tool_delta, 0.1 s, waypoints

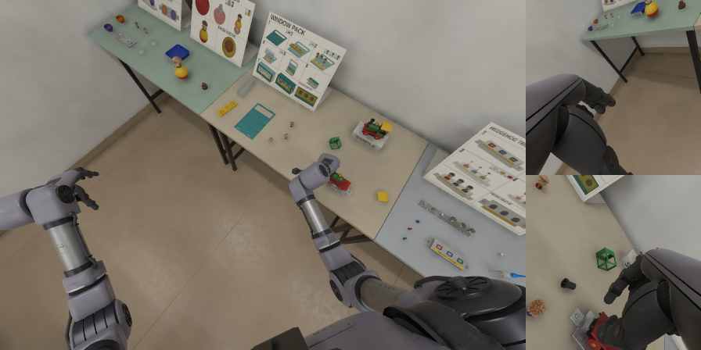R 256 779 324, 30 95 -3, 44 -11 89, 14, tips 15 26 124, 22 67 126, 5 44 74, -11 40 66, -27 37 59. L -553 632 192, 0 100 0, 36 0 -93, 96, tips 15 12 123, 26 -105 124, 5 -106 125, -16 -106 122, -40 -102 103. Base. Camera 882, 0 93 36, 100 0 0

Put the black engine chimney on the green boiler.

R535548524477467477499t500500500i500500500m500500500r500500499l499500499 L500500500500500500500t500500500 B500500500
